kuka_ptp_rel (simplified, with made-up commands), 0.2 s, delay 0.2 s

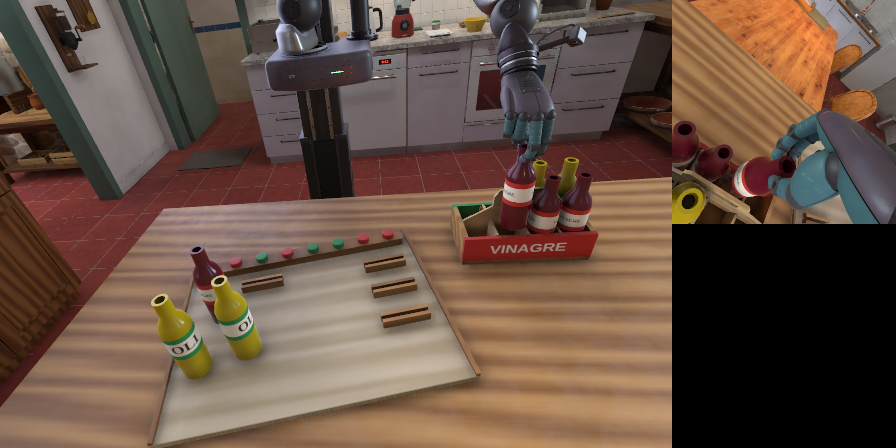R joints -76 60 -38 81 2 24 58, 497 448 245, 1 0 -100, 100 4 1, 16, tips 15 29 124, 24 59 125, 5 60 125, -10 43 56, -22 42 51. Torso joints 893. Base. Camera 1122 165 559, -81 -11 -58, -5 99 -12

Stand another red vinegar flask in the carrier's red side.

PTP_REL {A1 -0.34, A2 -0.18, A3 -0.12, A4 0.66, A5 -0.01, A6 -0.33, A7 0.14}
GRIP(0.8)
